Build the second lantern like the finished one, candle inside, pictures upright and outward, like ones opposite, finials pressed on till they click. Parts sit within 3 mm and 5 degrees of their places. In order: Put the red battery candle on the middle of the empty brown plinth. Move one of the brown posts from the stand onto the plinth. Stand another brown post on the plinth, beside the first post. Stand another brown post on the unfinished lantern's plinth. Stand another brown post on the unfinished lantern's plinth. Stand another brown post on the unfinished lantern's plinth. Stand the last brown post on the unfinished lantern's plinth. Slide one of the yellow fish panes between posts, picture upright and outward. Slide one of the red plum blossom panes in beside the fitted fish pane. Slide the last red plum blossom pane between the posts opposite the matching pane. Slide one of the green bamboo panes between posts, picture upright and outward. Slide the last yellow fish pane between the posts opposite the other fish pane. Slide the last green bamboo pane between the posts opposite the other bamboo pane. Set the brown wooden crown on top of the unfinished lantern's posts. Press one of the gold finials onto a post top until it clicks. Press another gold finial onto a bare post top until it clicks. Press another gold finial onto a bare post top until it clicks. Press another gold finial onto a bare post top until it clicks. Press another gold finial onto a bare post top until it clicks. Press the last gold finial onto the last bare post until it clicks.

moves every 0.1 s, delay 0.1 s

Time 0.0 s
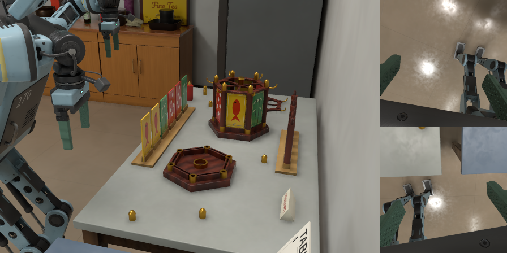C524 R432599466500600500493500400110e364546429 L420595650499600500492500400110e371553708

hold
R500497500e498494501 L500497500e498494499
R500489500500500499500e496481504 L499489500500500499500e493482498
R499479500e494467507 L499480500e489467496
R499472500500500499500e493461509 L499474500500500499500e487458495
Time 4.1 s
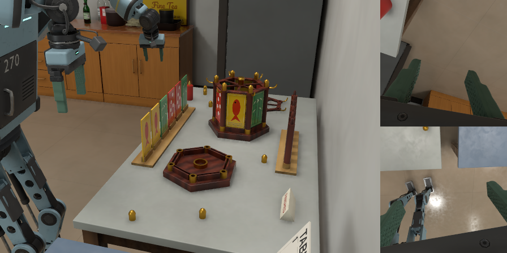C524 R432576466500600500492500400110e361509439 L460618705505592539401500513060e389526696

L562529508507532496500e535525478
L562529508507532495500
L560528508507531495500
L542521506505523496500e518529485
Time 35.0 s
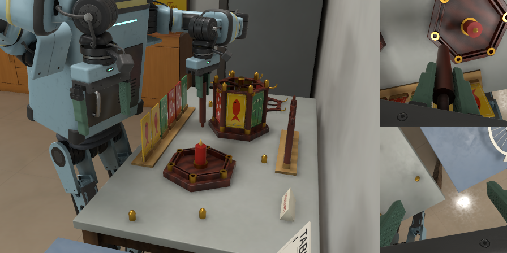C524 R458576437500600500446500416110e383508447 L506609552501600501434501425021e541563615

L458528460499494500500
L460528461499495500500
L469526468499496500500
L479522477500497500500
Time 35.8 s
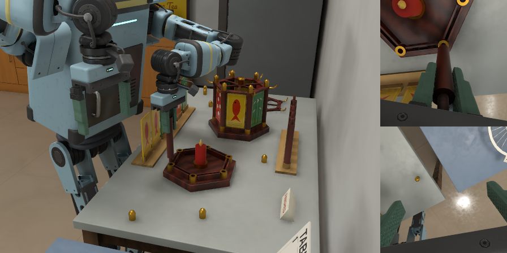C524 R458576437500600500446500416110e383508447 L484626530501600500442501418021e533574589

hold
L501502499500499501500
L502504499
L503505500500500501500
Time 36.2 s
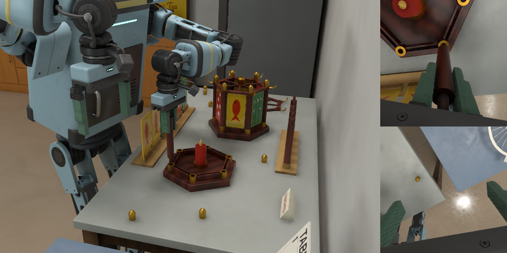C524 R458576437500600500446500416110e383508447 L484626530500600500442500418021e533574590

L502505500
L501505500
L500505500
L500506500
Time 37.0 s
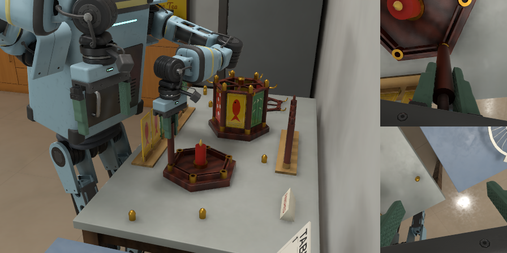C524 R458576437500600500446500416110e383508447 L485631530499600500442500418021e532577591

L500506500
L501504500
hold
hold
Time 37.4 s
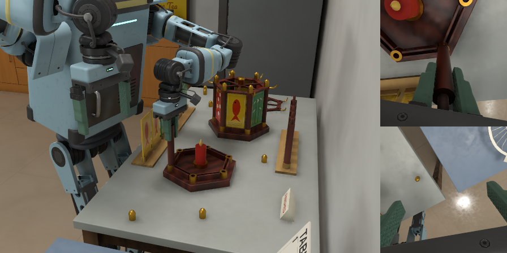C524 R458576437500600500446500416110e383508447 L485633530499600500442500418021e532577591

L500500500
hold
hold
hold
hold
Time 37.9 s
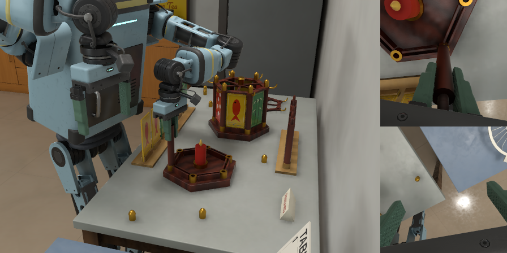C524 R458576437500600500446500416110e383509447 L485633530499600500442500418021e532577591

L501500500500500500521
hold
hold
hold
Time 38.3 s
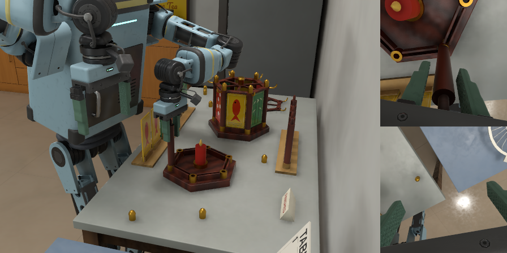C524 R458576437500600500446500416110e383508447 L485633530499600500442500418042e533577591

hold
hold
L499466500
L500436501501499500500
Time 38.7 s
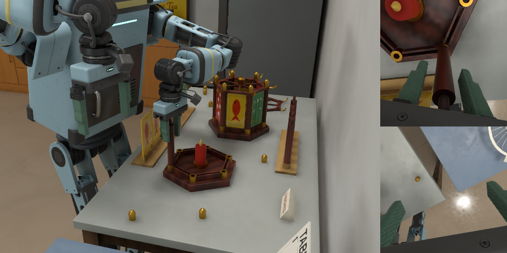C524 R458576437500600500446500416110e383508447 L485632531499600501443500418042e533577591

L505438503500496500500
L511459508500493500500
L527478516501489500500e512485524
L540491523500486500500
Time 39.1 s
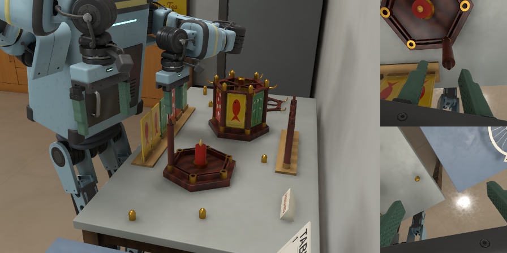C524 R457576437500600500446500416110e383508447 L489608532499600500449500414042e535565591

L550499528500484500500
L553502530500483500500
L554502530500483500500
L554503531500483500500
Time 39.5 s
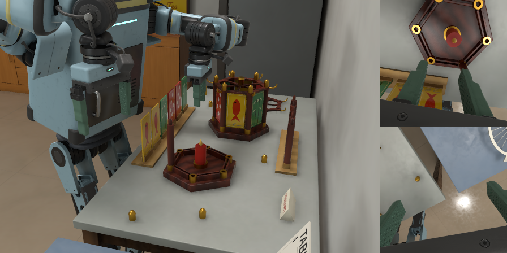C524 R458576437500600500446500416110e383509447 L510608545499600500471500404042e541564611

L554503531500482500500
L554503530500482500500e498495543
L554503530500482500500
L554502530500483499500
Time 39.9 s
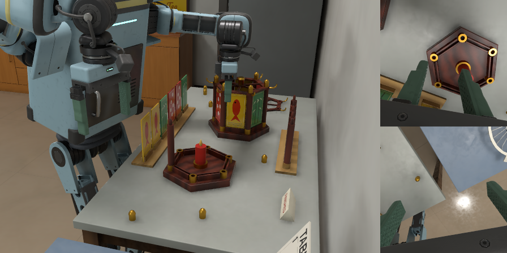C524 R458576437500600500446500416110e382508447 L534609558499600500498500400042e541563632

L553503531500483499500
L554503531500482500500
L554503530500482500500
L554502530500483500500
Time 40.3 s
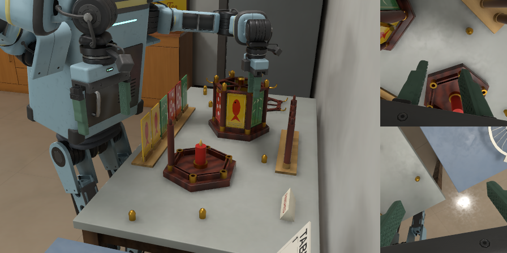C524 R458576437500600500446500416110e383508447 L557611572499600500524500403042e539562645

L553502530500483500500e498495508
L553503530500482499500
L553503529500482499500
L551505528501484500500
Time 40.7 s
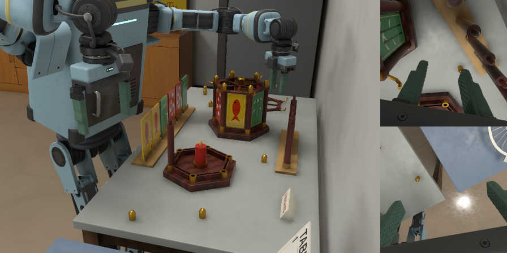C524 R458576437500600500446500416110e383508447 L583612588499600499552500415042e538561649

L541509522501487500500
L529511515500491499500
L515508507500495499500
L505503502
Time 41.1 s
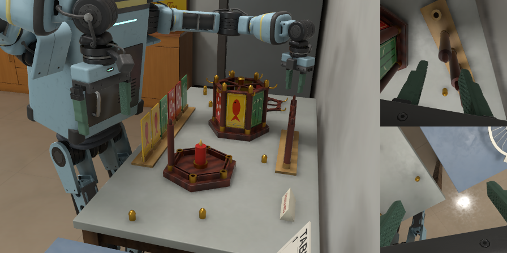C524 R458576437500600500446500416110e383508447 L596616595499600500564500423042e539562645

hold
hold
hold
hold
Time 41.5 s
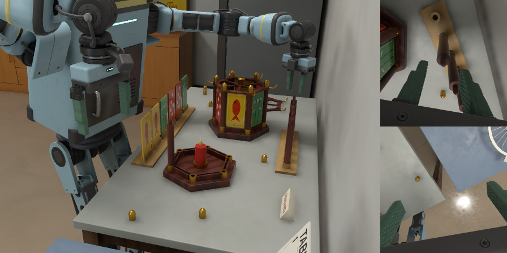C524 R458576437500600500446500416110e383508447 L597616595500600500564500423042e539562645

L500517500
L501534500
L501540499e500513497
L501534499e500510497
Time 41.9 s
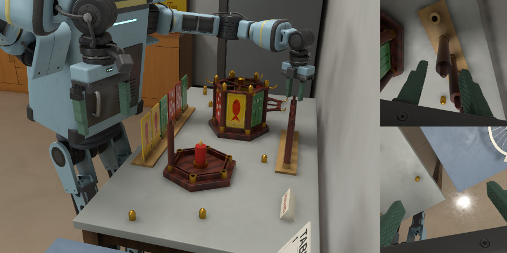C524 R458576437500600500446500416110e383508447 L597627595500600500564501423042e538566644

L500529500
L500521500
L500513500
hold
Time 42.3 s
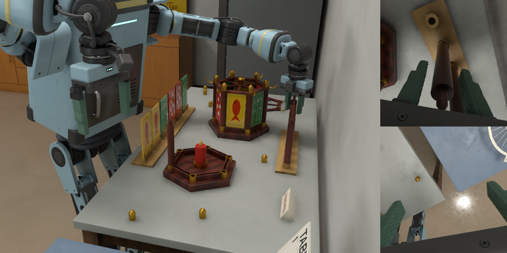C524 R458576437500600500446500416110e383509447 L597637595500600500564500423042e538570643

hold
hold
L500500500500500500460
L500500500500500500460
L500500500500500500460
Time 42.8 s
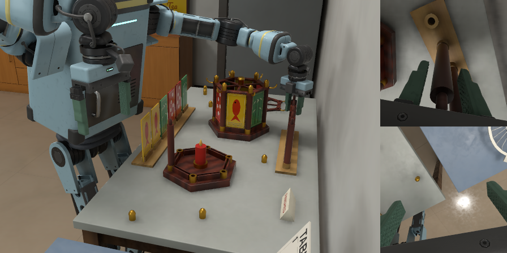C524 R458576437500600500446500416110e383509447 L597637595500600500564500423032e538570643

hold
hold
hold
L500480500
L499459499
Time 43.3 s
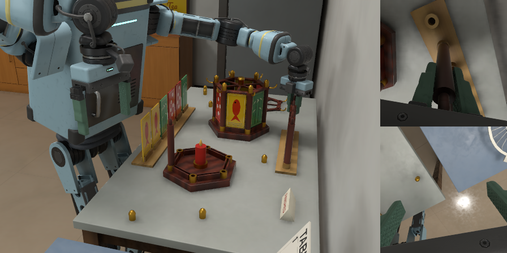C524 R458576437500600500446500416110e383509447 L597637595499600500564501423021e538570643

L494450498500501500500
L486456495500502500500
L472468486500503500500e498487512
L458480479500503500500e497492512
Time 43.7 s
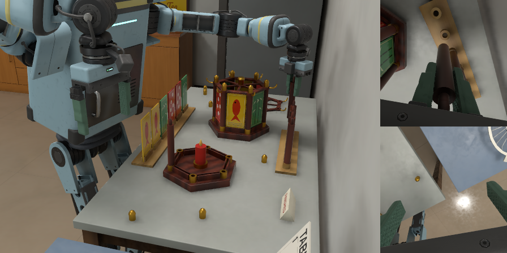C524 R458576437500600500446500416110e383509447 L593617593500600500563500422021e538564646

L448489473500503500500e498497508
L444492469500503501500
L444494466501503501500
L446493464500504500500
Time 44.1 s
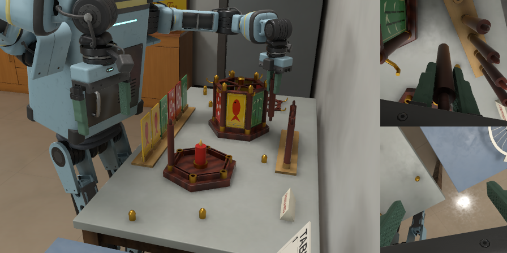C524 R458576437500600500446500416110e383509447 L571612581500600500559500419021e537561650

L446494462500504500500
L447494461500503501500e507500472
L449494459500503501500e507499465
L450493457500504501500e506499459
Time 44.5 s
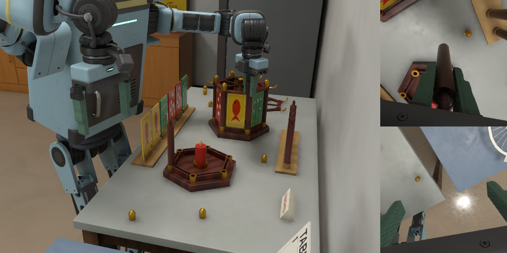C524 R458576437500600500446500416110e383508447 L548609564500600500555500416021e540562641

L452493456500504500500
L453494455500503500500
L454494454500503500500
L456495453500504500500
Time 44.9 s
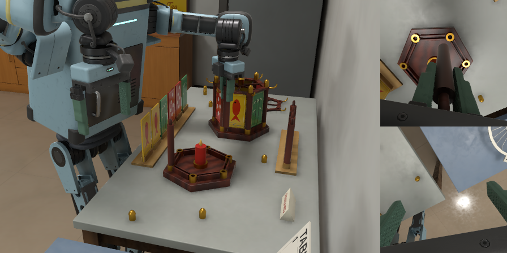C524 R458576437500600500446500416110e383508447 L527606544500600501550501413021e542562621

L460506453499504500500e490501446
L463519455499503500500
L467532458500503501500
L472540463500503500500
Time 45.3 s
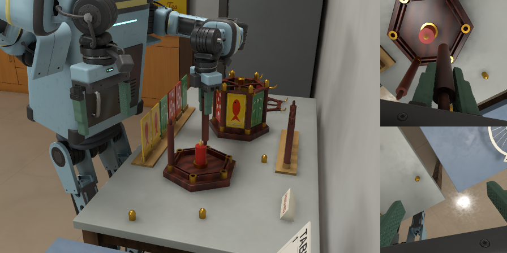C524 R458576437500600500446500416110e383508447 L508613522500600501545501411021e536566592

L480539471499503500500
L487531480
L495518490499501500500
L499507498
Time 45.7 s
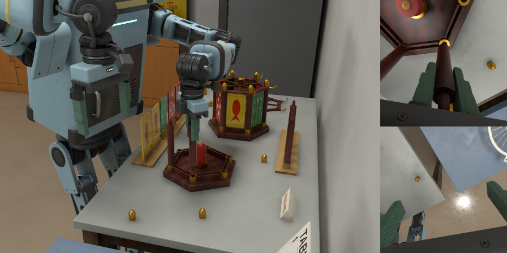C524 R458576437500600500446500416110e383508447 L502625513500600501542501409021e531572584

hold
hold
hold
L501502500
L502504501500500501500
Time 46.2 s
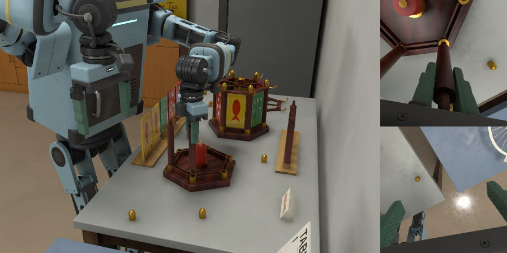C524 R458576437500600500446500416110e383508447 L502626513500600500542500409021e530573584

L502505501
L502505501500500501500
L501505500
L500506500
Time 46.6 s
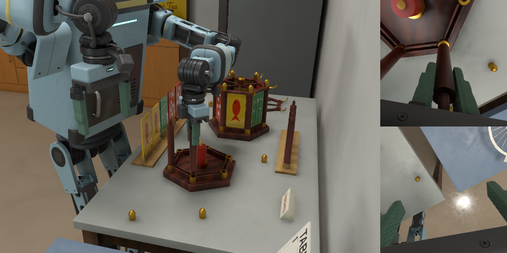C524 R458576437500600500446500416110e383509447 L503628513499600500542501409021e530574585

L499506500
L500506500
L500505500
L500505500
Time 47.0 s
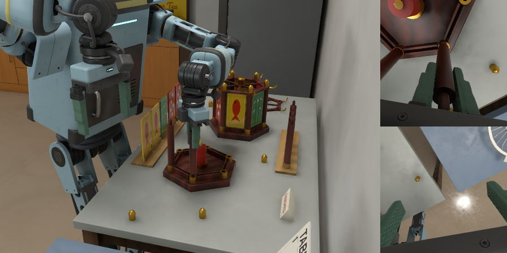C524 R458576437500600500446500416110e383509447 L503631513499600500542501409021e530575585

L500506500
L500506500e500499500
L500504500
hold
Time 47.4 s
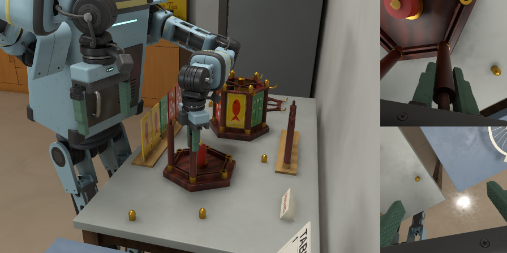C524 R458576437500600500446500416110e383508447 L503633513499600500542501409021e530576585

hold
L500502500500500500521
hold
hold
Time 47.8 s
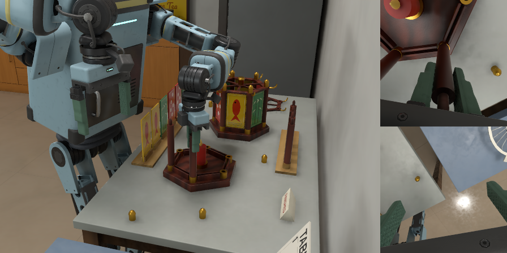C524 R458576437500600500446500416110e383508447 L503633513499600500542501409031e530576585

L500499500
hold
hold
hold
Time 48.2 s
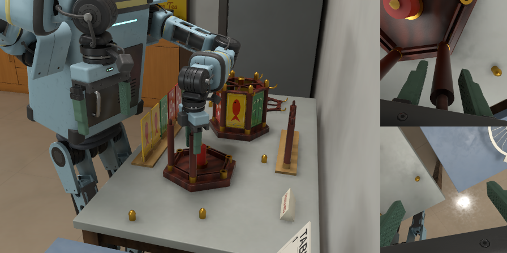C524 R458576437500600500446500416110e383508447 L503634513499600500542501409042e530576585

hold
L500465500
L501433501
L504435504500499500500
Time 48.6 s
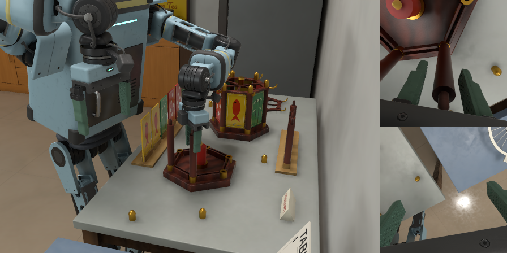C524 R458576437500600500446500416110e382508447 L503623513499600500542500409042e531569584

L510459509e508476507
L523478518500498500500
L536491526500497500500
L544500533500496500500
